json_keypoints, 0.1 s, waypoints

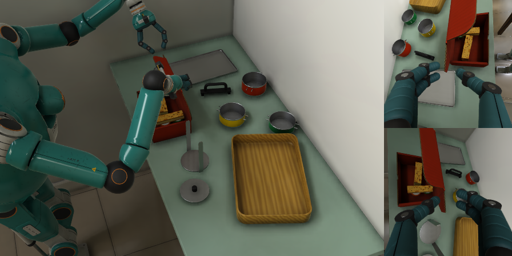R 579 -21 1038, 43 57 -70, 88 -9 47, 30, tips 0 -24 145, 12 24 146, -12 23 146. L 573 282 1001, 28 -52 -81, -96 -11 -27, 29, tips 0 24 145, 12 -23 147, -12 -23 146. Base. Camera 291 -1271 2151, 18 68 -71, 96 -28 -2
{"right": {"points": [527.4, -89.2, 1122.2, 557.6, -18.6, 1026.7, 601.3, -23.0, 1050.3], "thumb": [0.0, -23.7, 145.4], "index": [11.5, 23.7, 146.2], "middle": [-11.5, 22.7, 146.5]}, "left": {"points": [538.6, 344.0, 1097.6, 549.1, 279.1, 994.2, 596.4, 284.5, 1007.5], "thumb": [0.0, 23.7, 145.1], "index": [11.5, -23.0, 146.6], "middle": [-11.5, -22.6, 146.3]}, "base": [0.0, 0.0, 0.000]}

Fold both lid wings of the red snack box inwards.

{"right": {"points": [550.5, -84.5, 1102.8, 567.5, -17.9, 1001.3, 615.3, -24.6, 1017.6], "thumb": [0.0, -23.1, 145.7], "index": [11.5, 23.5, 146.2], "middle": [-11.5, 22.8, 146.4]}, "left": {"points": [556.2, 336.4, 1096.4, 569.8, 271.6, 993.2, 617.4, 278.0, 1007.7], "thumb": [0.0, 23.8, 145.1], "index": [11.5, -22.9, 146.7], "middle": [-11.5, -21.5, 146.3]}, "base": [-0.1, 0.1, 0.001]}
